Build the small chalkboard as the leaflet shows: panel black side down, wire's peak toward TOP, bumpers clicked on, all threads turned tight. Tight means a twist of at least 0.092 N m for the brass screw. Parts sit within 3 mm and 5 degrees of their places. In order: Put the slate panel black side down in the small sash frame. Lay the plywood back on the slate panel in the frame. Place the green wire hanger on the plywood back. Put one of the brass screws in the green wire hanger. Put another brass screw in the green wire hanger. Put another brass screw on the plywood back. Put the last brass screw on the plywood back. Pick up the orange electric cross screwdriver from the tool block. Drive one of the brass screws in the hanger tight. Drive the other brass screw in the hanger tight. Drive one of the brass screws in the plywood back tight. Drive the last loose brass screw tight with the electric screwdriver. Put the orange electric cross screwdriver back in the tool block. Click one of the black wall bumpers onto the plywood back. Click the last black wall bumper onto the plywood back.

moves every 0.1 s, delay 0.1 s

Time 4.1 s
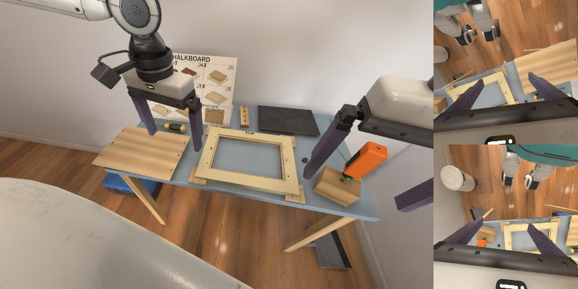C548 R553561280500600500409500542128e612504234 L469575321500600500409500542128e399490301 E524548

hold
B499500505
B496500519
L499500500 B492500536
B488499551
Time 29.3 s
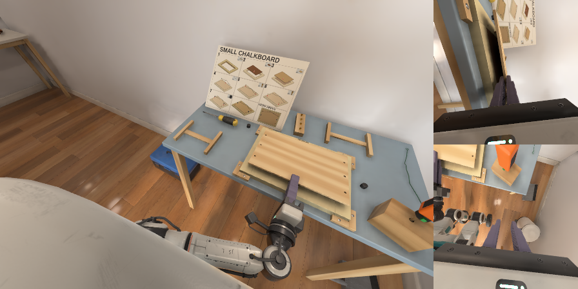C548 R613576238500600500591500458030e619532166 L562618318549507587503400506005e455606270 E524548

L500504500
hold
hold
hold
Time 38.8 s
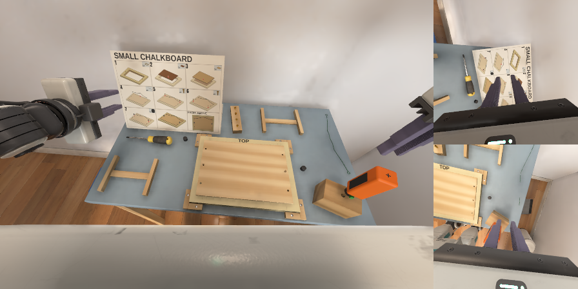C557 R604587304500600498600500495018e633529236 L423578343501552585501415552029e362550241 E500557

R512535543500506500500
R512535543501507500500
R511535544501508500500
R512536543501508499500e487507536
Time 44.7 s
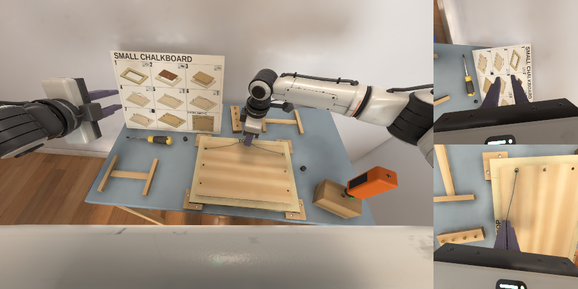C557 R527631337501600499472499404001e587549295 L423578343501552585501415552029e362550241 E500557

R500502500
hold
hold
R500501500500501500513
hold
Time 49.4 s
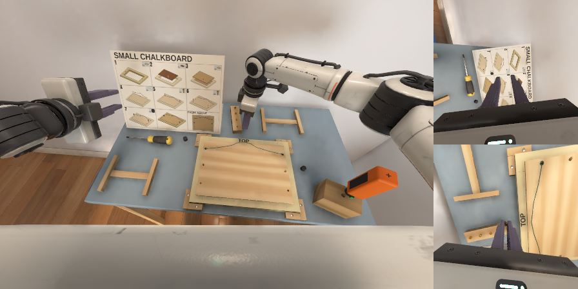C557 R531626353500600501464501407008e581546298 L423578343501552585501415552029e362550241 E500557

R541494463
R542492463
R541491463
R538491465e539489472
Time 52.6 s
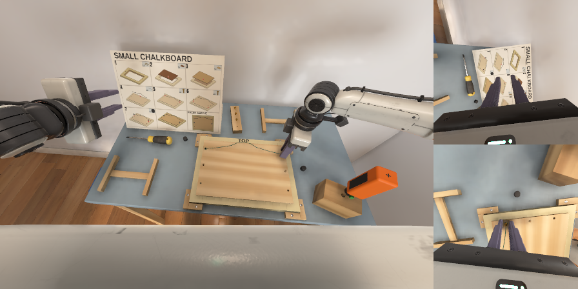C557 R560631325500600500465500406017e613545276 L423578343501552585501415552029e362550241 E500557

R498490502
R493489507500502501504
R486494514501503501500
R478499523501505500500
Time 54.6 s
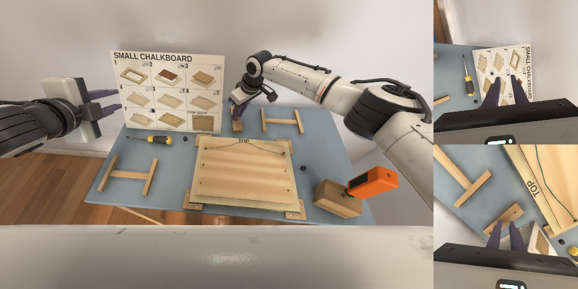C557 R519629371487598516423500437021e570551299 L423578343501552585501415552029e362550241 E500557

R500501500
hold
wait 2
R500503500
R500506500
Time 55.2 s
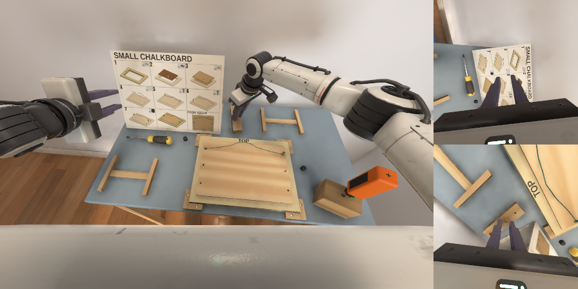C557 R519630371487598516423500437021e570551299 L423578343501552585501415552029e362550241 E500557

R499508500
R500507500500499500500
hold
hold
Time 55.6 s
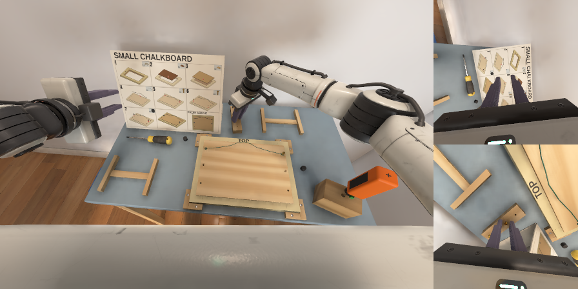C557 R519633371487598516423500436021e569552299 L423578343501552585501415552029e362550241 E500557

hold
R499500500500500500479
hold
R500500500
hold
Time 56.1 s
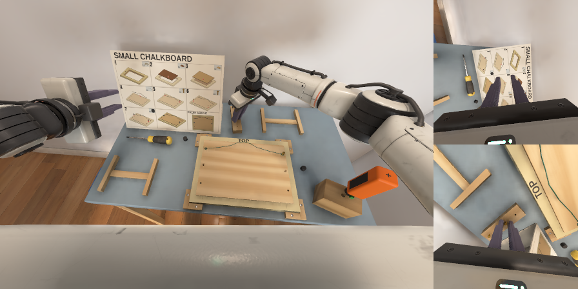C557 R519633371487598516423500436008e569552299 L423578343501552585501415552029e362550241 E500557

hold
hold
R500495500
R500487500
R497483496
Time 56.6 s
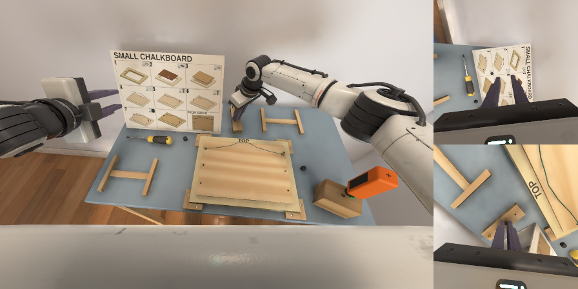C557 R519630371487598516423500436008e570551299 L423578343501552585501415552029e362550241 E500557

R493486488499500500500e509491500
R486491477498499500500e510493499
R477492467498498500500e508496499
R472493461498498500500e506498499
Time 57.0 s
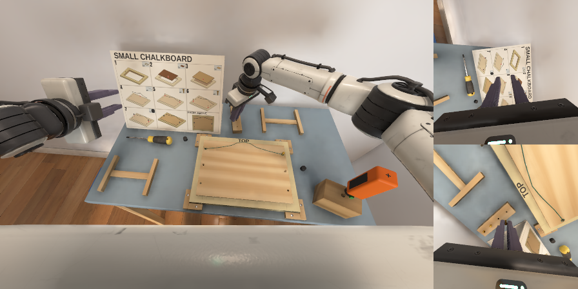C557 R512625362486598515424499435008e574549299 L423578343501552585501415552029e362550241 E500557

R468493459498498500500
R466493460
R465492461500501500500
R466492465501502500500
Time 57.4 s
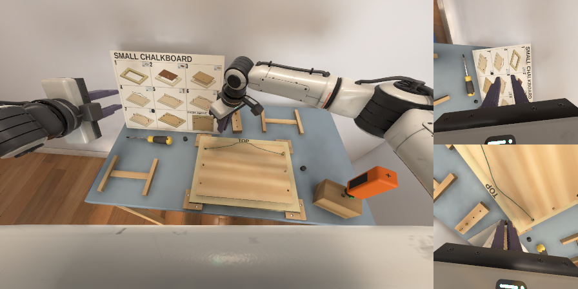C557 R498622345486598514425499434008e573548300 L423578343501552585501415552029e362550241 E500557

R468494469501502500500
R474498475501502500500
R482503483
R490507491
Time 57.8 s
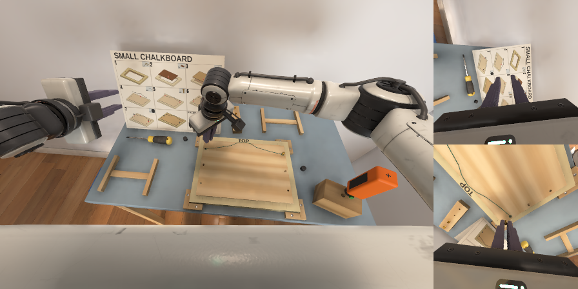C557 R487621334487598516423500436008e567549300 L423578343501552585501415552029e362550241 E500557

R496511497e496502500
R499511500
R500507500
R500503500
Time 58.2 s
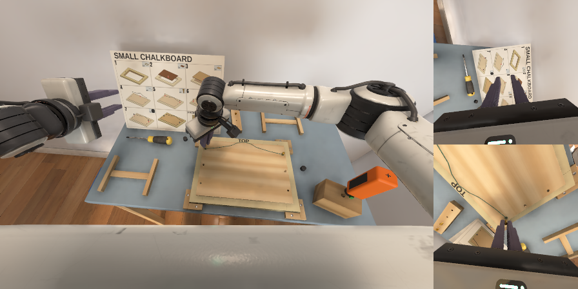C557 R485625333487598516423500436008e566550300 L423578343501552585501415552029e362550241 E500557

hold
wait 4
R500504500
R501507499
R501508499
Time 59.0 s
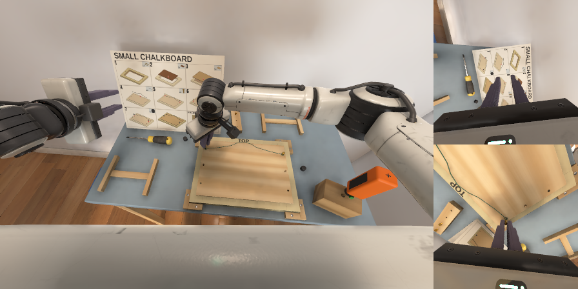C557 R486626333487598516423500436008e565551300 L423578343501552585501415552029e362550241 E500557

R500507500
R500506500
R500505500
R500507500
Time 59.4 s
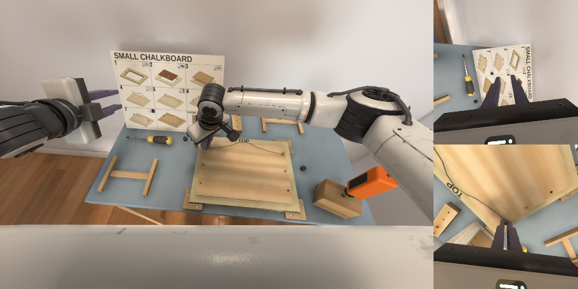C557 R486628333487598516423500436008e565552300 L423578343501552585501415552029e362550241 E500557

R500509500
hold
hold
hold
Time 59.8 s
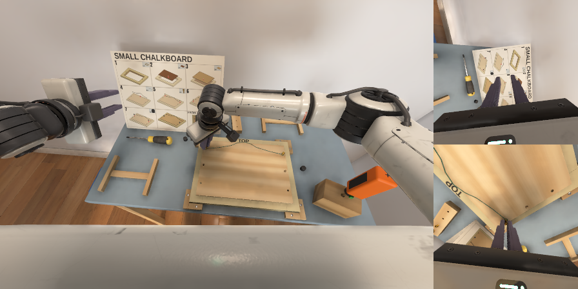C557 R485629334486598517423500436008e565553300 L423578343501552585501415552029e362550241 E500557

R503502498
R503497498
R501493499
R500491500
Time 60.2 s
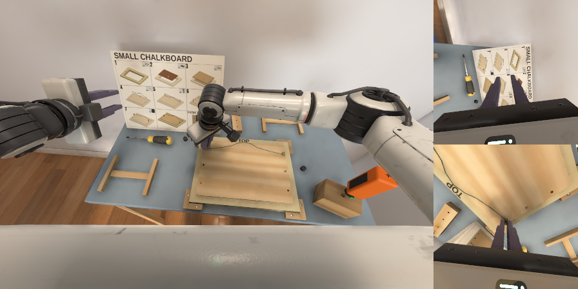C557 R486628333487598516423500436008e566552300 L423578343501552585501415552029e362550241 E500557

R500493500
hold
R500499500
R500499500
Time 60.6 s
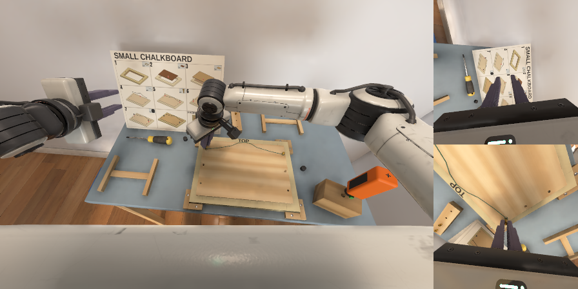C557 R486626333487598516423500436008e566551300 L423578343501552585501415552029e362550241 E500557

hold
hold
hold
R500501499501500502500
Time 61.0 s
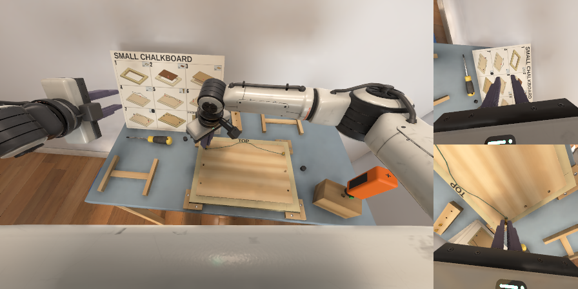C557 R486625333487598516423500436008e566551300 L423578343501552585501415552029e362550241 E500557

R500502499502500504500
R501503499502500505500
R501503499502500506500
R500503499502500505500
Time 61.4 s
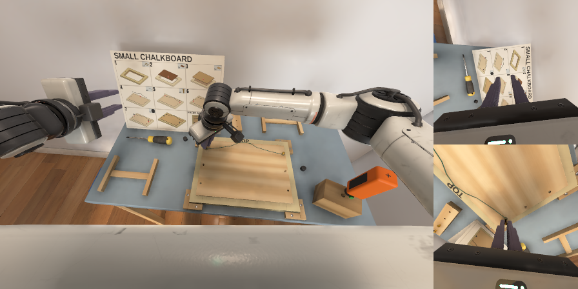C557 R486626333480596519423497436008e571553299 L423578343501552585501415552029e362550241 E500557

R500502499501500504500
R500501500
R501501500501500501500
hold
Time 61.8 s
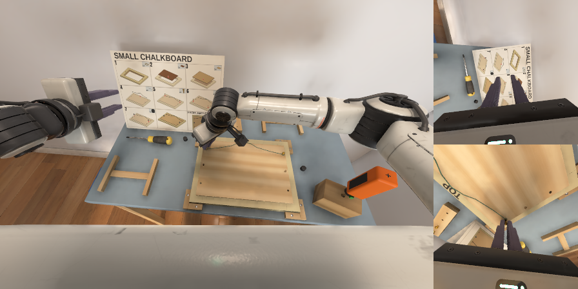C557 R486627332477595520423495436008e574554298 L423578343501552585501415552029e362550241 E500557

hold
hold
R500501501
R500502501
R499503501
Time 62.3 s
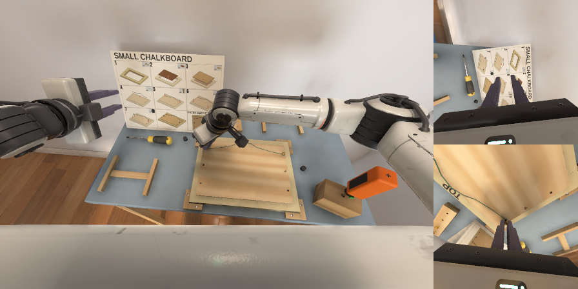C557 R486627332476595521423495436008e574555297 L423578343501552585501415552029e362550241 E500557

R498503502
R498503502
R499502501
hold
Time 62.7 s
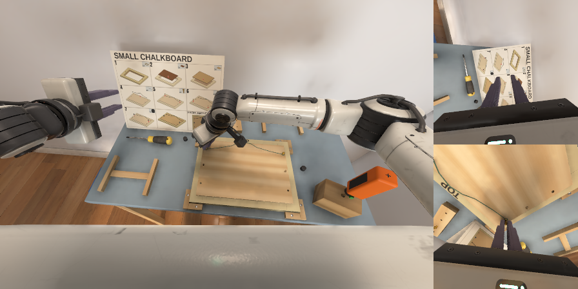C557 R486629333476595520423495436008e573555297 L423578343501552585501415552029e362550241 E500557

R500501500
hold
hold
hold
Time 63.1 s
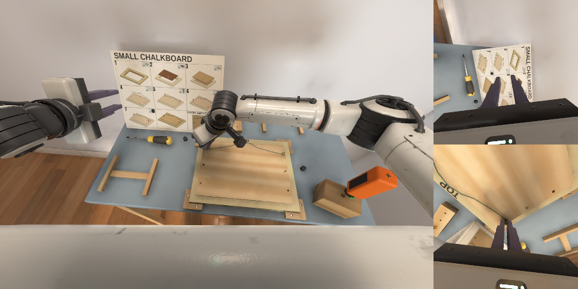C557 R486629333476595521423495436008e573555297 L423578343501552585501415552029e362550241 E500557

R500501500
R499501500
R499502500
R499502501
R499501501
R499500501
